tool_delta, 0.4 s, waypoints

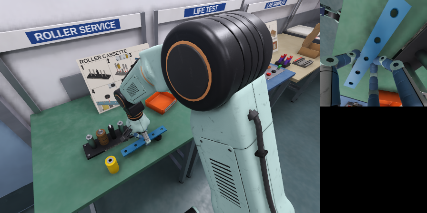R -79 558 398, 10 99 5, -55 1 83, 20, tips 0 -40 146, 5 4 146, -6 4 145. Base. Camera 605, 0 68 73, 100 0 0

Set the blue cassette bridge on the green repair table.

R503500525500500500485t500506498i494496496m506497497 B500500500
